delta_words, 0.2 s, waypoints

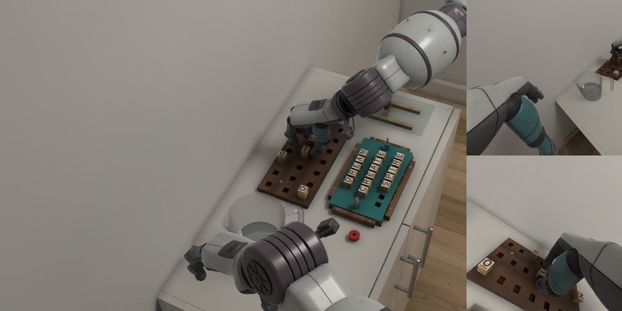R 66 1197 1051, -7 100 3, -88 -7 48, 11, tips 22 36 153, 23 80 155, 9 54 93. L -77 935 527, -1 100 -1, 76 0 -65, 119, tips 22 14 152, 30 -130 154, 6 -130 154. Camera 1242, -7 75 65, 100 9 0

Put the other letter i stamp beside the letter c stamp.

R right 0 tipaway 0 close 4t500504500i500498500m499500500 L right 0
